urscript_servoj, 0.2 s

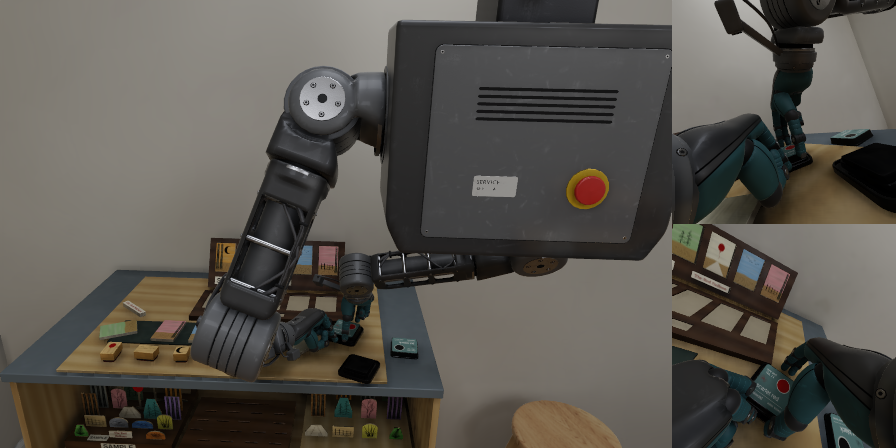R joints 36 -14 -93 62 -1 -80 108, 388 200 40, 4 10 -99, 97 -25 1, 76, tips 14 2 124, 24 93 126, 7 93 126, -10 40 66. L joints -27 19 3 85 124 -47 -103, 354 240 23, 38 -58 -72, -72 31 -62, 0, tips 21 -44 80, 17 -49 125, 6 -43 74, -10 -40 66. Torso joints 590. Base. Camera -620 209 652, 95 3 -33, 4 -100 2
servoj([0.6303, -0.2401, -1.6219, 1.0834, -0.0142, -1.3925, 1.8902]) # right
rq_move(54) # right
set_thumb([0.014, 0.002, 0.124]) # right
set_index([0.024, 0.093, 0.126]) # right
set_middle([0.007, 0.093, 0.126]) # right
set_ring([-0.010, 0.040, 0.066]) # right
servoj([-0.4739, 0.3338, 0.0610, 1.4874, 2.1711, -0.8228, -1.7931]) # left
rq_move(255) # left
set_thumb([0.021, -0.044, 0.080]) # left
set_index([0.017, -0.049, 0.125]) # left
set_middle([0.006, -0.043, 0.074]) # left
set_ring([-0.010, -0.040, 0.066]) # left
set_torso([0.590])
set_base([0.000, 0.000, 0.0000])

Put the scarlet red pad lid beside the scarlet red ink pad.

servoj([0.6062, -0.2220, -1.6183, 1.0878, -0.0518, -1.3599, 1.9684]) # right
rq_move(55) # right
set_index([0.024, 0.091, 0.126]) # right
set_middle([0.007, 0.092, 0.126]) # right
servoj([-0.4776, 0.3345, 0.0636, 1.4901, 2.1720, -0.8241, -1.7933]) # left
set_thumb([0.021, -0.044, 0.081]) # left
set_index([0.016, -0.051, 0.126]) # left
set_middle([0.006, -0.044, 0.074]) # left
set_base([0.000, 0.000, 0.0001])
